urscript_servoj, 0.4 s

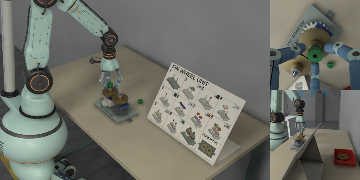R joints 17 -3 131 4 44 -27, 294 -93 987, -1 0 -100, 99 14 -1, 40, tips 0 -28 147, 24 14 146, -24 14 146. Torso joints 254. Base. Camera -530 -1317 1883, 53 66 -54, 78 -62 1
servoj([0.2995, -0.0439, 2.2880, 0.0633, 0.7595, -0.4789])
rq_move(184)
set_thumb([0.000, -0.028, 0.147])
set_index([0.024, 0.014, 0.146])
set_middle([-0.024, 0.014, 0.146])
set_torso([0.254])
set_base([0.000, 0.000, 0.0000])

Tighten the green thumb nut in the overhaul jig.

servoj([0.3023, -0.0449, 2.2892, 0.0682, 0.7559, -1.4181])
set_index([0.025, 0.015, 0.146])
set_base([0.000, 0.000, 0.0002])
